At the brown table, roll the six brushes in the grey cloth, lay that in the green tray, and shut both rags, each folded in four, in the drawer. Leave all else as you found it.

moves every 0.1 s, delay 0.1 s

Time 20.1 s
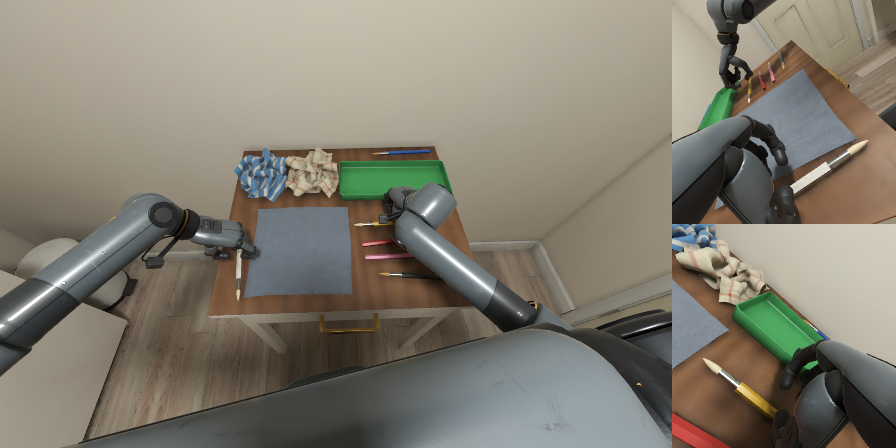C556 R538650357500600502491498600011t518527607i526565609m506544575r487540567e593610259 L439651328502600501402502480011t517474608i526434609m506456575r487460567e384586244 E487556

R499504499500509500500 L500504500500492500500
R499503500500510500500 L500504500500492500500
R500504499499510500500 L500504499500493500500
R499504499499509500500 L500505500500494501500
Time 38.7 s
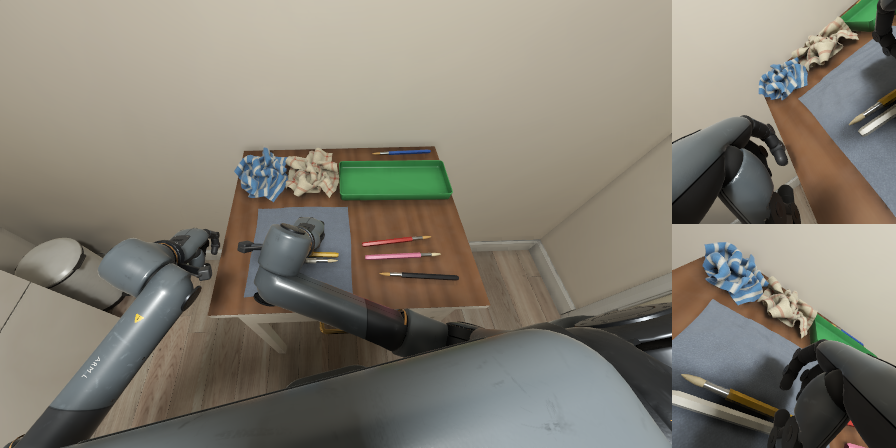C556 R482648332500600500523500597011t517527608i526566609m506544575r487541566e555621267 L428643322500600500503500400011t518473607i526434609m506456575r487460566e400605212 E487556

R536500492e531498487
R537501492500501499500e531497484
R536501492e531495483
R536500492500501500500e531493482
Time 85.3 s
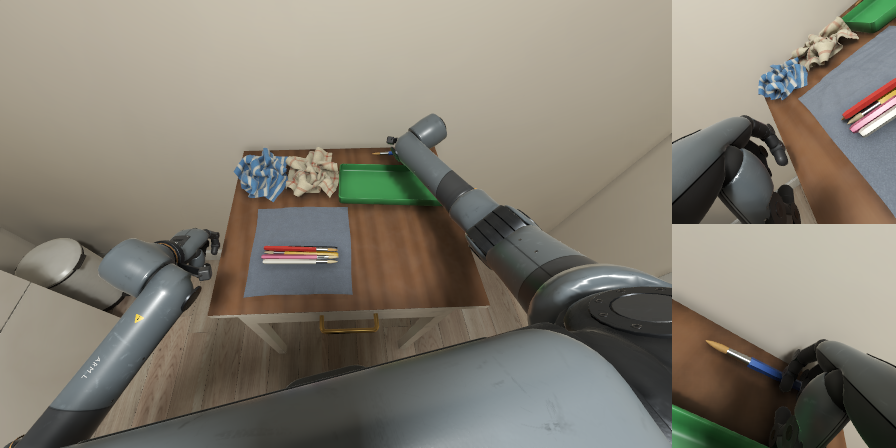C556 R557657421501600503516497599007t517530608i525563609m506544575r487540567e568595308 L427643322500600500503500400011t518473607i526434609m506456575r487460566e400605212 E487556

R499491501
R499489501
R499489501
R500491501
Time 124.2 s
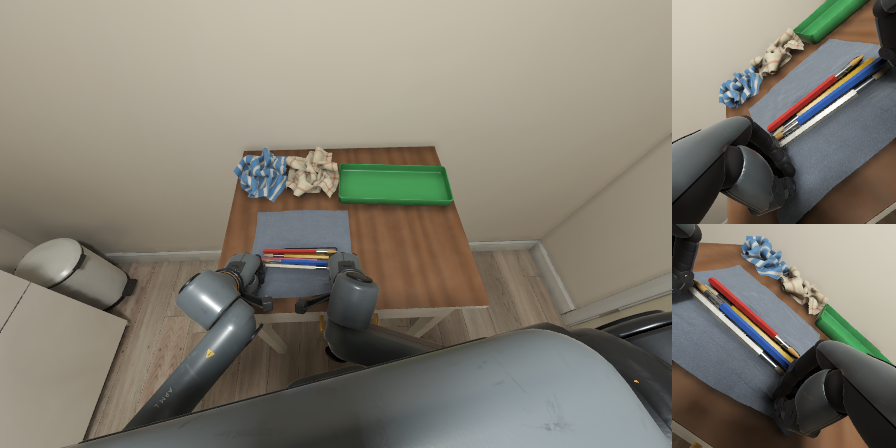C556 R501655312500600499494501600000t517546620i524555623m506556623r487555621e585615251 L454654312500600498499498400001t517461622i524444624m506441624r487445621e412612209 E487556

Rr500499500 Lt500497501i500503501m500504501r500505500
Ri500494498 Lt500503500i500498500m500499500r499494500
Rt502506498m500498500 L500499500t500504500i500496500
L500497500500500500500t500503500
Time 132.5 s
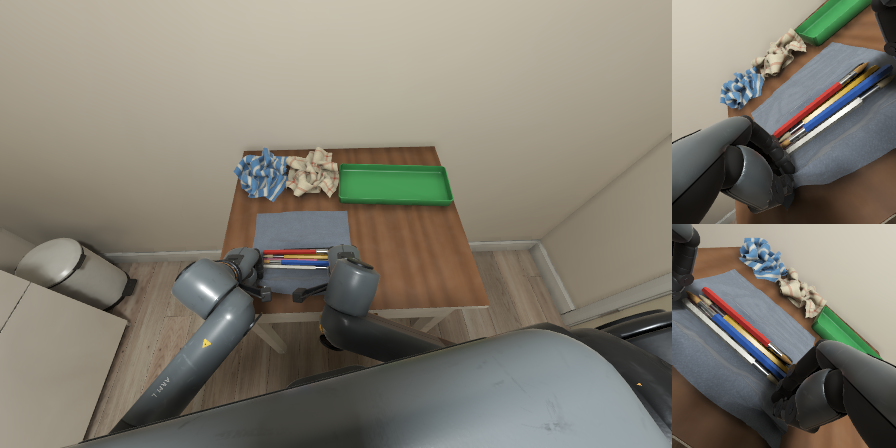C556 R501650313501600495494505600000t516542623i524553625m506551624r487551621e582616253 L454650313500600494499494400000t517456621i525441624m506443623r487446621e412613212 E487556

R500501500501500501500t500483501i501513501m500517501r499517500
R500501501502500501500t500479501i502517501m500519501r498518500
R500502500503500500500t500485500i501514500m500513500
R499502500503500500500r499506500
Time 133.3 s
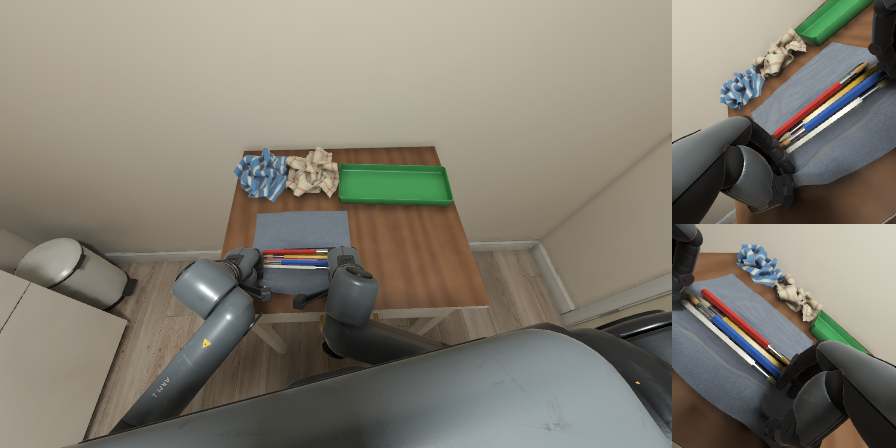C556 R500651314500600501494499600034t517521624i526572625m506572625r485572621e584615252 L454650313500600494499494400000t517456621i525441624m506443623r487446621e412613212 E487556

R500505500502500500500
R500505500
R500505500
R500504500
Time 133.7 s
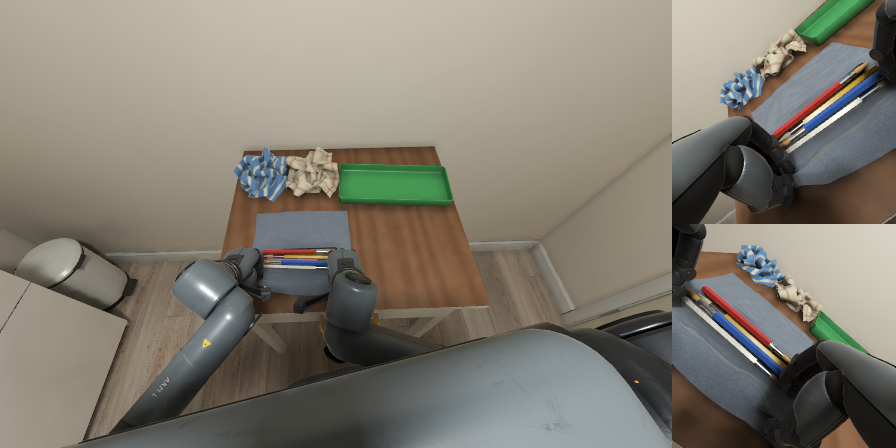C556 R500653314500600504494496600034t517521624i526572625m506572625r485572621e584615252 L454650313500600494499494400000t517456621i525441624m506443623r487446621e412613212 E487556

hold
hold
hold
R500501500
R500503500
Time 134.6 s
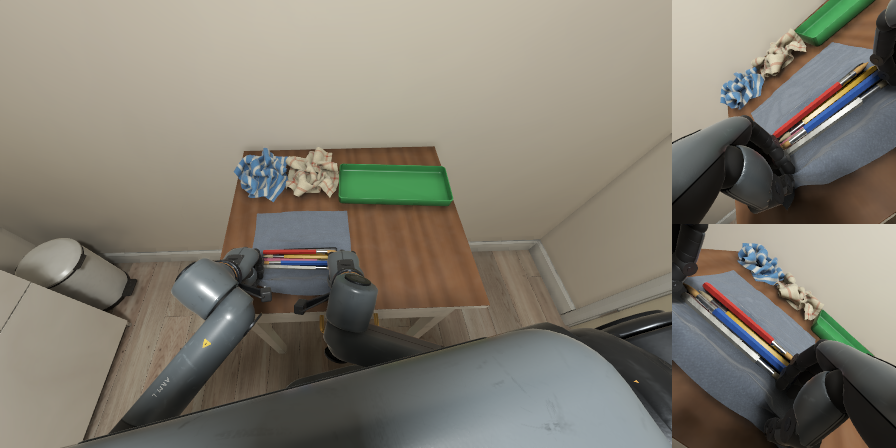C556 R500655314500600504494496600034t517521624i526572625m506572625r485572621e584615252 L454650313500600494499494400000t517456621i525441624m506443623r487446621e412613212 E487556

hold
R500503500
hold
hold
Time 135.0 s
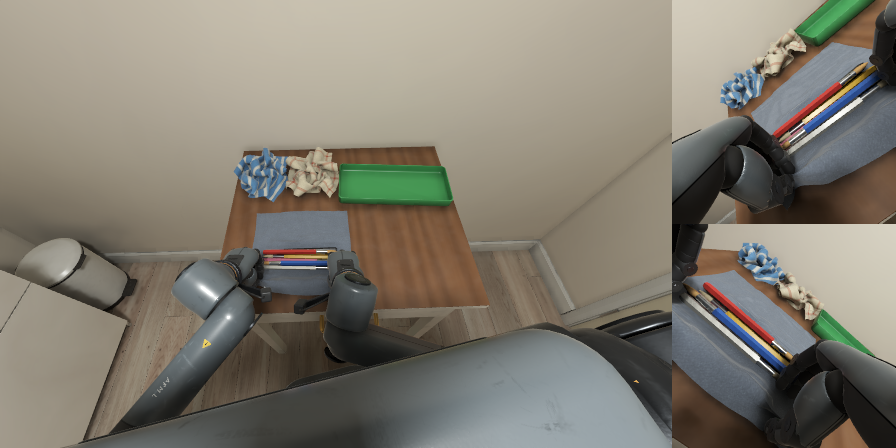C556 R500655314500600504494496600034t517521624i526572625m506572625r485572621e584615251 L454650313500600494499494400000t517456621i525441624m506443623r487446621e412613212 E487556

hold
Rt500501500r500497500
Rt501505500i500498500m500499500r501494500
Rt501511498i500495499m500497499
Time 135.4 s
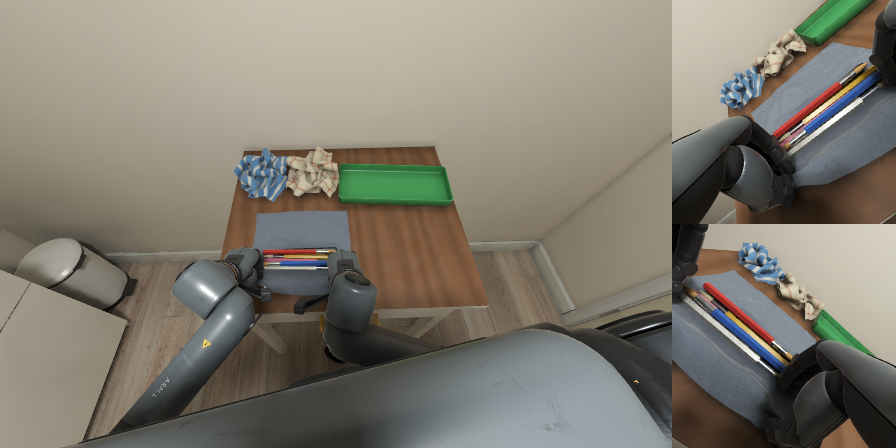C556 R500655314500600504494496600034t516522624i526572625m506572625r485571621e584615251 L454650313500600494499494400000t517456621i525441624m506443623r487446621e412613212 E487556

Rt502516497i499492499m500495499
Rt501512497r500498500
Rt501510498i500494499m500496500r500498500
R500502500i500496499m500496500r500497500
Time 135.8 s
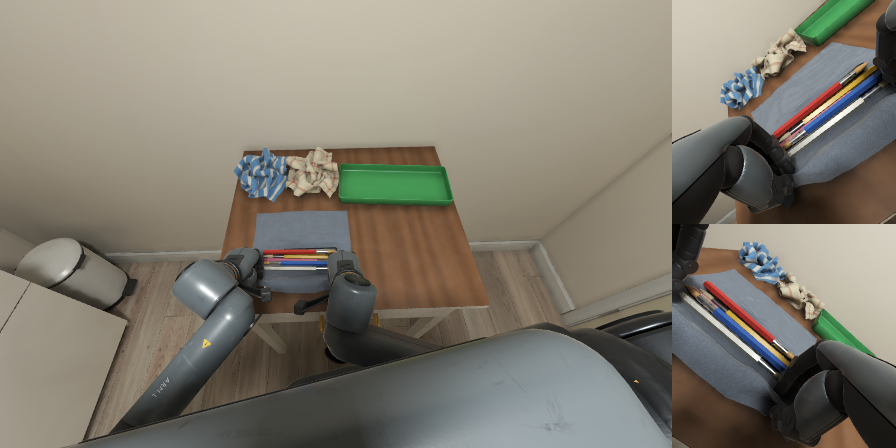C556 R500655314500600504494496600013t518536621i525564624m506567624r486566621e584615251 L454650313500600494499494400000t517456621i525441624m506443623r487446621e412613212 E487556

Rt500502500r500497500
R500503499t499498501i500499500r500496500
Rt499496502i500501501
Rt499495502
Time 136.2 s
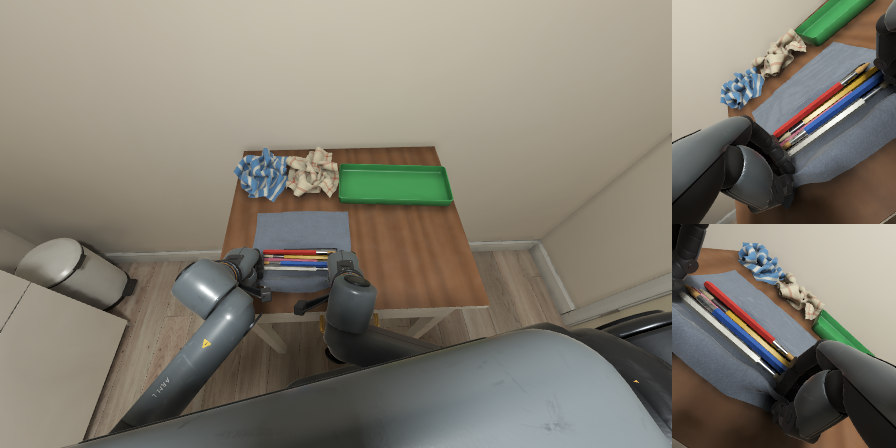C556 R500655314500600504494496600006t518540620i525562623m506564623r486562621e584615251 L454650313500600494499494400000t517456621i525441624m506443623r487446621e412613212 E487556

Rt499494502i500502501m500500501r500498500
R500504500
Rt499493502r500501500
R501504499t499493502i500502501m500501500
Rt500498501i500500501m500499500r500499500
R501503499t500504499i500497499m500498499
R501504499499500500500t501509497i500494498m500496499
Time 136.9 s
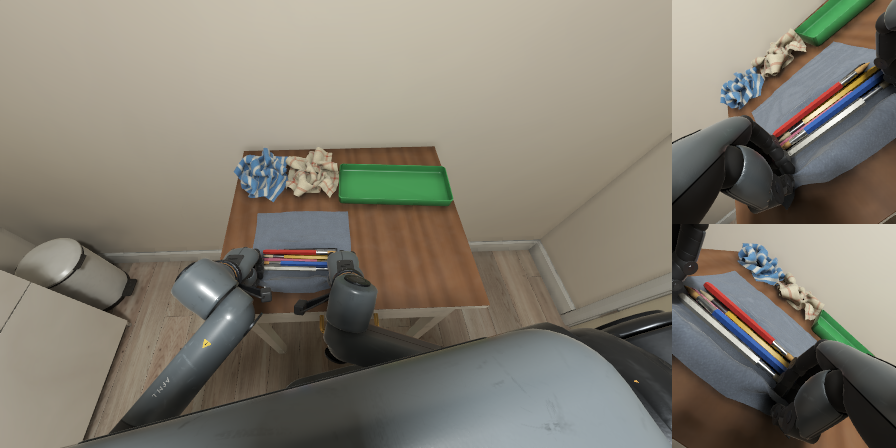C556 R500655314499600505494495600009t517538621i525562624m506563624r486561621e585615251 L454650313500600494499494400000t517456621i525441624m506443623r487446621e412613212 E487556

Rt501509497
hold
Ri500497499m500499500r500499500
Ri500496499m500499500
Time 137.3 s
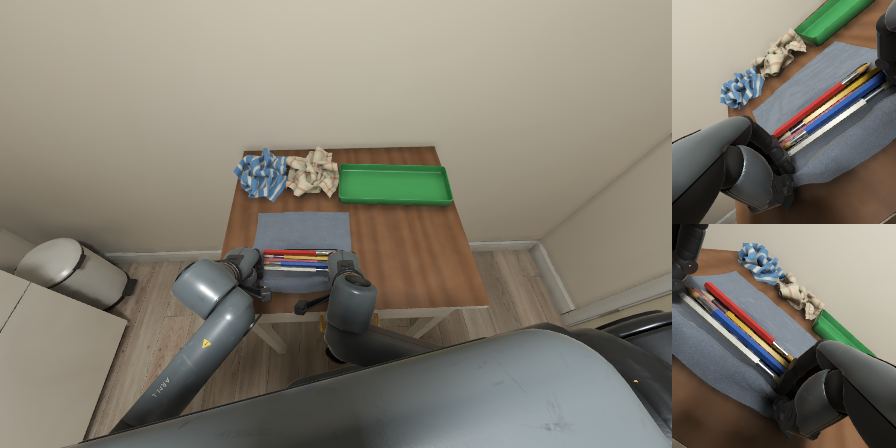C556 R500655314499600504494496600000t518544620i525559623m506560623r486559621e585615251 L454650313500600494499494400000t517456621i525441624m506443623r487446621e412613212 E487556

hold
Rm500499500
R500504499t500504499r500499500
hold
Rm500499500
Ri500495499
Rt501504499r500499500
R501503499m500499500
R501502500498500499500t501505498m500498500 L500499501499500500500
R500500501496500499500 L500497503497500500500
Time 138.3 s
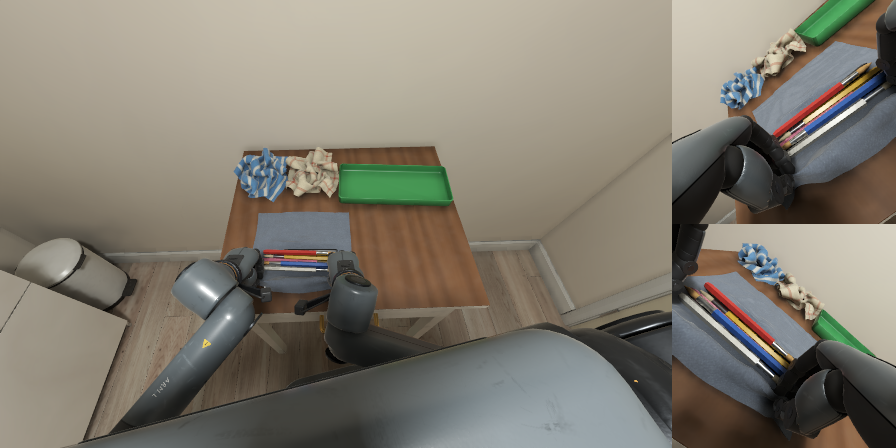C556 R500655314499600504494495600000t518544620i525559623m506558623r487557621e585615251 L454650313500600494499494400000t517456621i525441624m506443623r487446621e412613212 E487556

R500496503494500499500r500499500 L500495504496500500500
R501493504493500499500t501506498 L500495505495500500500
R500491505493500500500i500494498 L500495506495500500500
R500491505492500500500 L500495506495500500500
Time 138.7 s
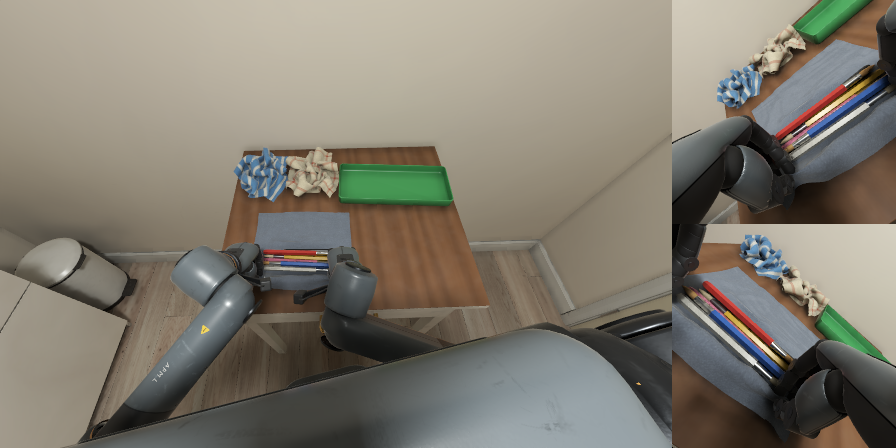C556 R500654315500600497494503600000t518544620i525558623m506557623r487556621e583616253 L454649314500599489499489401000t517456621i525441624m506443623r487446621e412614216 E487556

R500491505492500499500 L500495507495500500500
R500492506493500499500 L500496508495500500500
R500493507493500499500 L500497508494500500500
R500494508493500499500 L500497507494500500500
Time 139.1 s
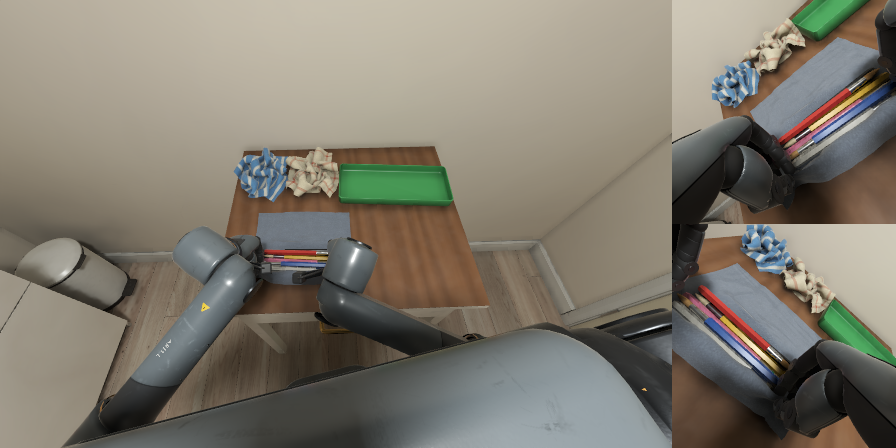C556 R500650317501599486494514599000t518544620i525559623m506557623r487556621e579617256 L454647317500598481499481402000t517456621i525441624m506443623r487446621e412615224 E487556

R499494509493500500500 L500497508495500500500
R500495509493500500500 L499497508495500500500
R500496509493500500500 L499497508495500500500
R500496509493500499500 L500498508495500500500
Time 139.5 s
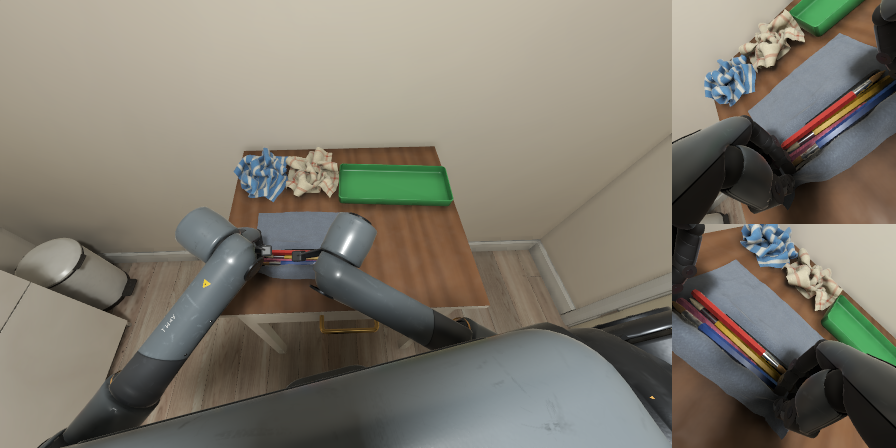C556 R500647321502596474494526596000t518544620i525559623m506557623r487556621e574618261 L453645321500596472499472404000t517456621i525441624m506443623r487446621e413615231 E487556

R500496508494500499500 L501498507496500500500
R499496506496500500500 L500498505497500500500
R500498504498500500500 L500498502498500500500
R500499502499500500500 L500499501499500500500
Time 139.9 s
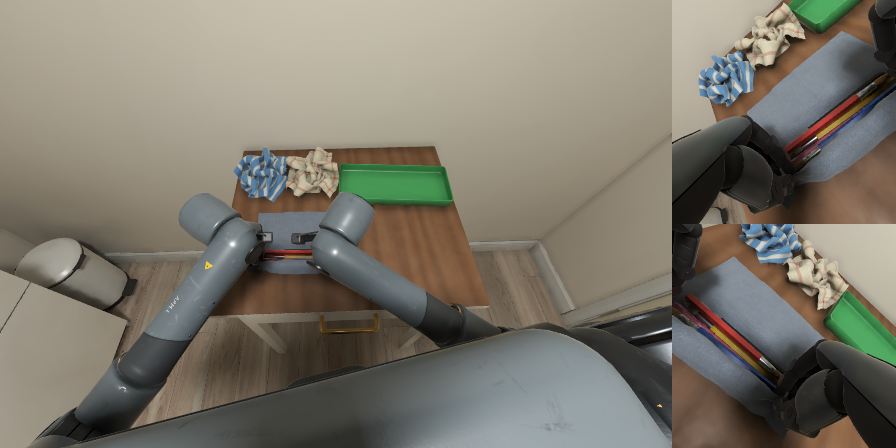C556 R500646323503594466494534594000t518544620i525559623m506557623r487556621e570619265 L453645323500594467499467406000t517456621i525441624m506443623r487446621e415615237 E487556

hold
Lt502489496
hold
Lm500503499
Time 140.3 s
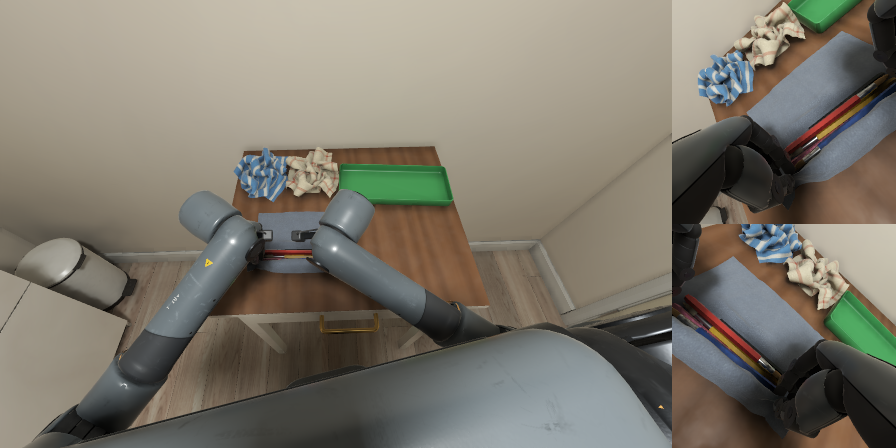C556 R500646324503594466494535594000t518544620i525559623m506557623r487556621e570619266 L453644323499594466499466406000t517455621i525441624m506443623r487446621e415615238 E487556

hold
Li499510497
R500500501499500500500 L500500502499500500500
R500499503497500500500 L500500504497500500500
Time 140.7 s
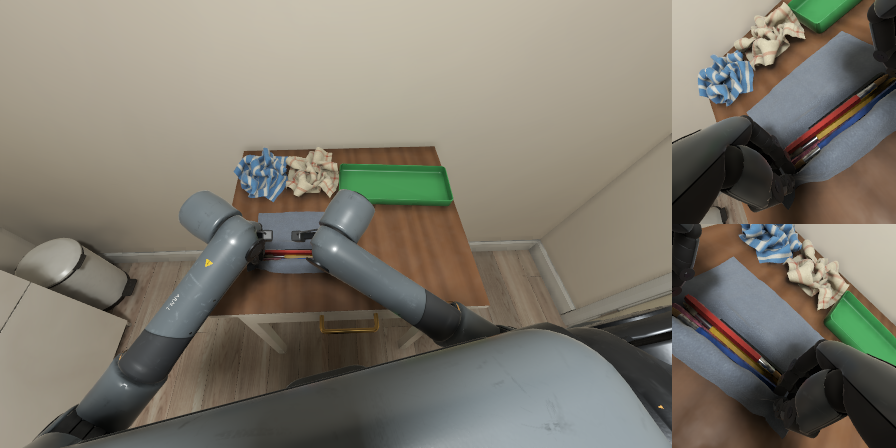C556 R500646324503594466494534594000t518544620i525559623m506557623r487556621e570619266 L453644323500594466499466406000t517455621i525441624m506443623r487446621e415615238 E487556

R500499506496500500500 L500500506495499500500t502488495m500503499r500501500
R500499508494500500500 L500500508494499500500
R500499509493500500500 L500500509494500500500
R499498509494500500500 L500500510494500500500
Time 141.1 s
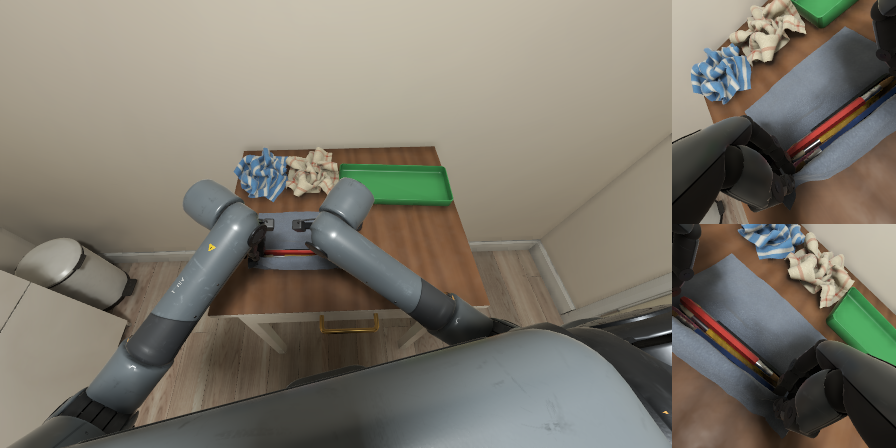C556 R500645326503591459494542591000t518544620i525559623m506557623r487556621e567619269 L453644326500591459500459409000t517456621i525442624m506444623r487446621e416615243 E487556

R499499509494500499500 L499501510493500500500
R500500510493500500500 L499501510493500500500
R500500509494500500500 L500501509495500500500
R500500509496500500500 L500502509496500500500
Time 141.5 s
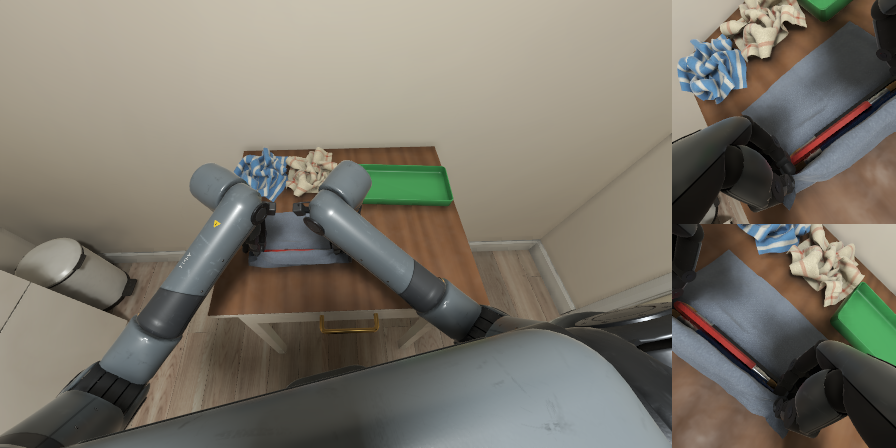C556 R500645330503586450494550586000t518544620i525559623m506557623r487556621e563618274 L453645330500586450500450414000t517456621i525442624m506444623r487447621e418613252 E487556

R500501508496500500500 L500502509496500500500
R500502508496500500500 L500502509496500500500
R499503508497500500500 L500502508497500500500
R499503506498500500500 L500503506498500500500
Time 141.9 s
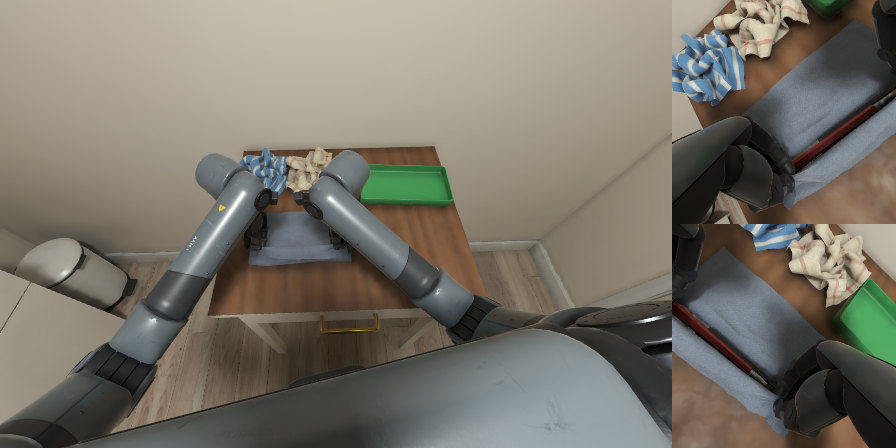C556 R500645333503583445494555583000t518544620i525559623m506557623r487556621e560617278 L453645333500583445500445417000t517456621i525442624m506444623r487447621e420611258 E487556

R500501504499500500500 L500502504499500500500
R500500502499500500500 L500501502499500500500
R500500501
hold
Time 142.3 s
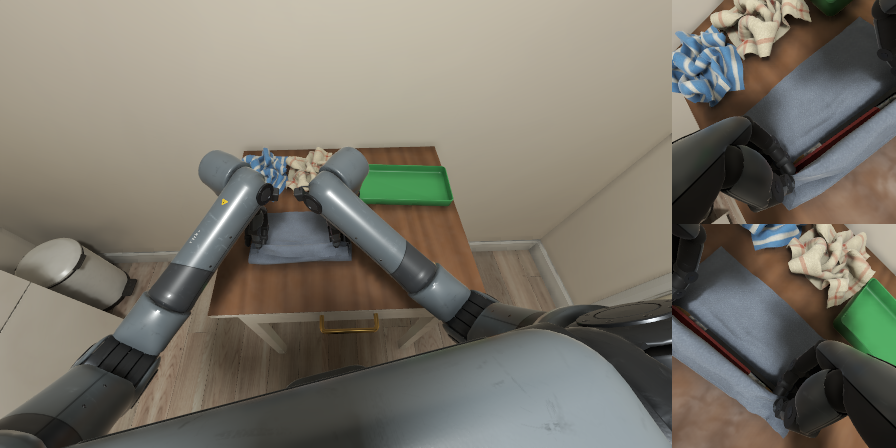C556 R499646335503582443494558582000t518544620i525559623m506557623r487556621e559617279 L453646335500582443500443418000t517456621i525442624m506444623r487447621e421610260 E487556

hold
hold
R500500500502500500500 L500499500502500500500
R500500501504500500500 L500499501504500500500
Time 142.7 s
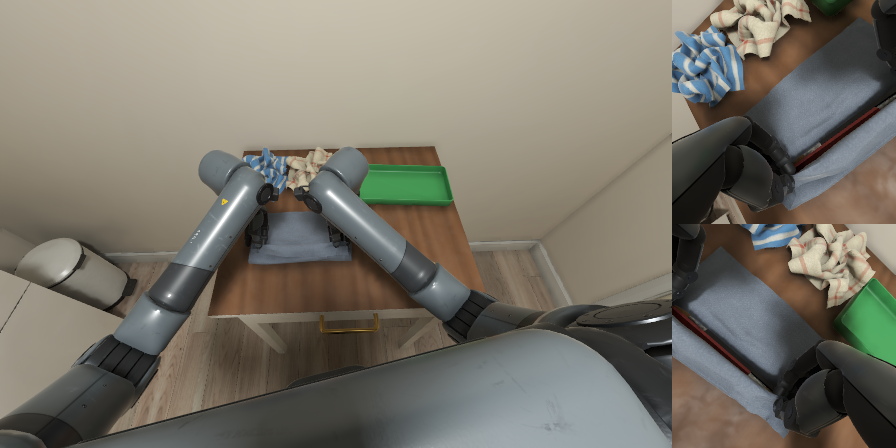C556 R499646335503582443494557582000t518544620i525559623m506557623r487556621e559617279 L453646335500582443500443418000t517456621i525442624m506444623r487447621e421610260 E487556

R501500501507500500500e509500497 L500500501507500500500
R501500501510500500500 L500500501509500500500
R500500501511500500500 L500500501511500500500
R500499502511501501500 L499500501512500500500
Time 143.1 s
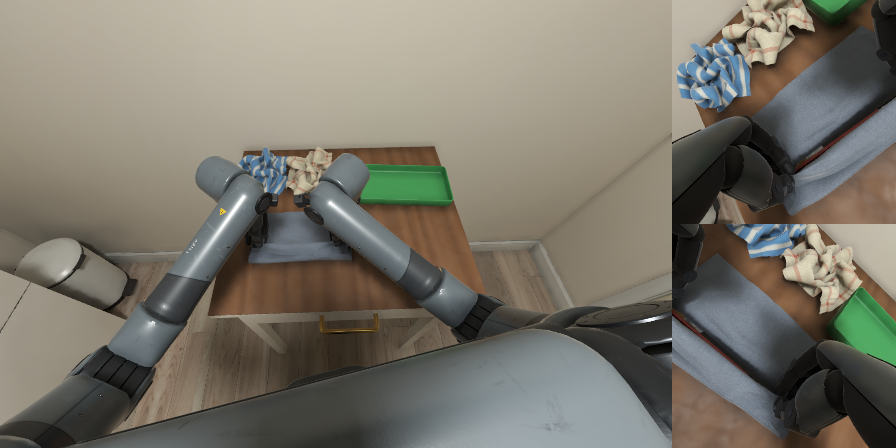C556 R500646336503588453494547588000t518544620i525559623m506557623r487556621e562617278 L453646336500588453500453412000t517456621i525442624m506444623r487447621e419611257 E487556

R500500502512501501500 L499500501512500500500
R500500502512500500500 L500500502511500500500
R500501501510500500500 L500500502509500500500
R501501501507500501500 L500500501508500500500
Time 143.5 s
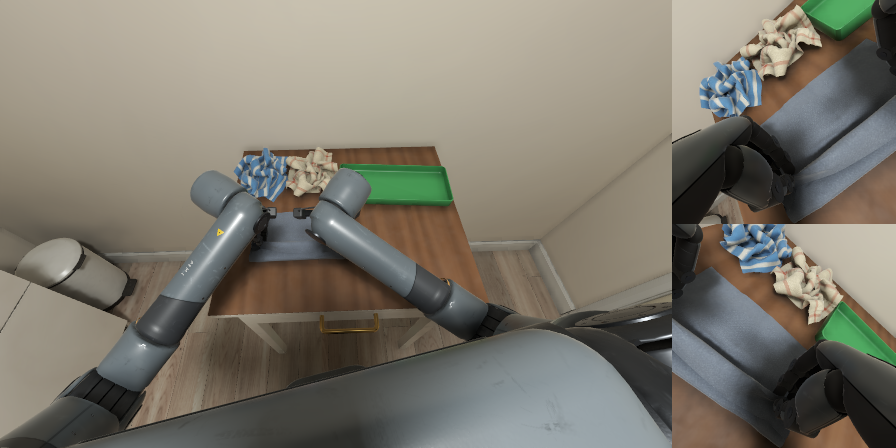C556 R499646338502595469494531595000t518544620i525559623m506557623r487556621e567617274 L453646338500595468500468405000t517456621i525441624m506443623r487447621e417613250 E487556

R501500501505500500500 L500501500505500500500
R500499501503500500500 L500501500503500500500
hold
hold
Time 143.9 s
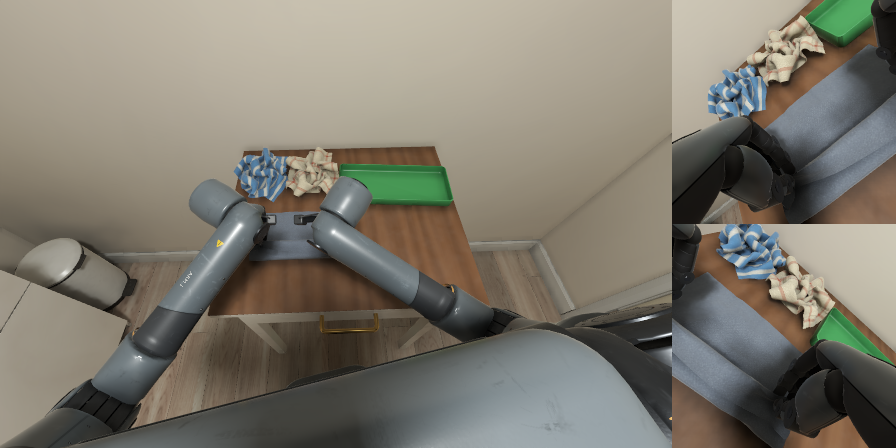C556 R500647338502597475494525597000t518544620i525559623m506557623r487556621e569618272 L453647338500597475500475403000t517456621i525441624m506443624r487447621e416614246 E487556

hold
R500500500501500500500
Rt500499500i500498500m500502500r500503500 Lt501497498i500505498m500499500r500496500
R500500499500500500500t499488502i500505501m500507501r499509500 Lt500510502i500496500m500493501r499491500
